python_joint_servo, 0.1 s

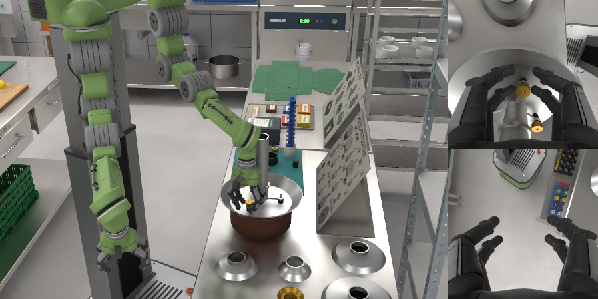R joints 47 8 62 25 121 151 36, 378 -492 177, -19 28 -94, 82 58 1, 75, tips 18 -45 147, 18 45 147, -18 45 146, -18 -45 147. L joints -29 5 66 15 33 -105 65, 508 -39 123, 0 0 -100, -100 -5 0, 27, tips 18 22 146, 18 -21 146, -18 -21 146, -18 21 146. Torso joints 833. Base. Camera 1198 -1354 1149, -44 76 -48, 87 49 -3
right.servo_j([0.815, 0.136, 1.077, 0.436, 2.111, 2.633, 0.631])
right.gripper.move(0.075)
right.move_thumb(0.018, -0.045, 0.147)
right.move_index(0.018, 0.045, 0.147)
right.move_middle(-0.018, 0.045, 0.146)
right.move_ring(-0.018, -0.045, 0.147)
left.servo_j([-0.506, 0.085, 1.157, 0.265, 0.571, -1.825, 1.130])
left.gripper.move(0.027)
left.move_thumb(0.018, 0.022, 0.146)
left.move_index(0.018, -0.021, 0.146)
left.move_middle(-0.018, -0.021, 0.146)
left.move_ring(-0.018, 0.021, 0.146)
torso.move(0.833)
base.move(0.000, 0.000, 0.000)

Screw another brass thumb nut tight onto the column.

right.servo_j([0.816, 0.140, 1.073, 0.436, 2.112, 2.631, 0.631])
right.move_middle(-0.018, 0.045, 0.147)
left.servo_j([-0.500, 0.101, 1.161, 0.235, 0.568, -1.810, 1.283])
left.move_thumb(0.018, 0.021, 0.146)
left.move_index(0.018, -0.022, 0.146)
left.move_middle(-0.018, -0.021, 0.147)
